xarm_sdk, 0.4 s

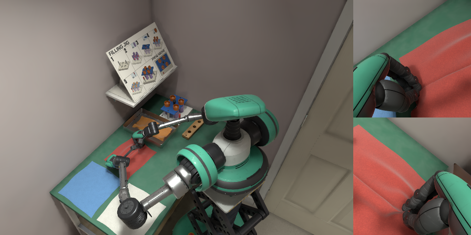R 551 209 16, -2 7 -100, 93 38 1, 0, tips 15 34 124, 23 46 124, 5 45 124, -10 42 56, -22 42 51. L 495 379 16, 8 -15 -99, -96 -27 -3, 0, tips 16 -45 122, 23 -52 125, 6 -48 123, -10 -42 56, -22 -42 51. Base. Camera -395 659 1273, 56 -44 -70, -61 -79 1
right.set_servo_cartesian([551.4, 209.4, 15.5, 179.4, -4.0, 112.2])
right.set_gripper_position(0)
right.move_thumb(14.9, 34.4, 123.9)
right.move_index(22.6, 46.0, 124.1)
right.move_middle(5.0, 45.0, 124.2)
right.move_ring(-9.7, 42.2, 56.5)
right.move_little(-21.9, 41.8, 51.1)
left.set_servo_cartesian([495.5, 378.9, 15.8, -178.0, -9.3, -74.4])
left.set_gripper_position(0)
left.move_thumb(15.7, -44.9, 122.2)
left.move_index(23.2, -52.0, 125.0)
left.move_middle(6.0, -48.0, 123.0)
left.move_ring(-9.7, -42.4, 56.4)
left.move_little(-22.0, -41.8, 51.2)
base.move(0.0, 0.0, 0.0)

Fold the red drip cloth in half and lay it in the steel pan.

right.set_servo_cartesian([551.2, 209.0, 33.8, 179.4, -4.0, 112.2])
right.set_gripper_position(4)
right.move_thumb(16.4, 48.0, 119.7)
right.move_index(20.8, 40.3, 121.4)
right.move_middle(5.0, 39.9, 121.3)
right.move_ring(-10.7, 42.7, 55.8)
right.move_little(-21.5, 41.8, 51.0)
left.set_servo_cartesian([495.7, 378.8, 34.0, -178.0, -9.3, -74.4])
left.move_thumb(16.3, -51.5, 119.7)
left.move_index(21.7, -45.9, 122.5)
left.move_middle(5.7, -45.4, 121.7)
left.move_ring(-10.7, -43.3, 55.4)
left.move_little(-21.6, -41.8, 51.1)
base.move(0.0, 0.1, 0.0)
